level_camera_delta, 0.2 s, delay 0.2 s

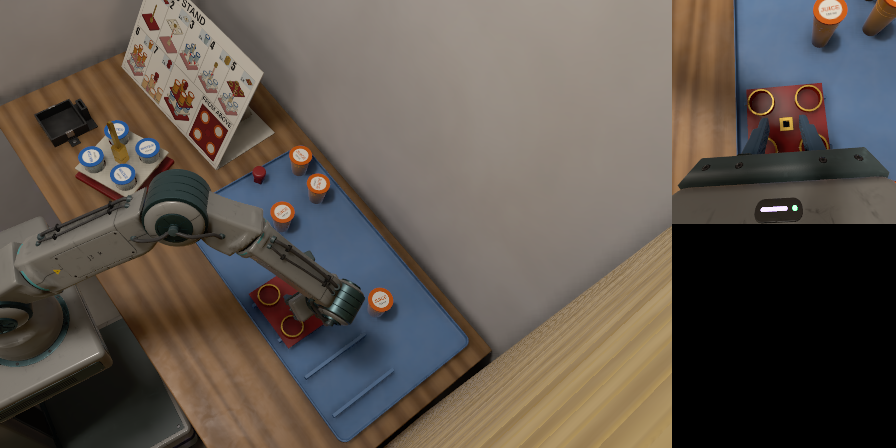R 65 1241 480, -31 86 40, 79 0 61, 42. Base. Camera 1330, 10 88 46, 99 -12 0

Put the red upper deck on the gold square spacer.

R500509501500500500500 B500500500
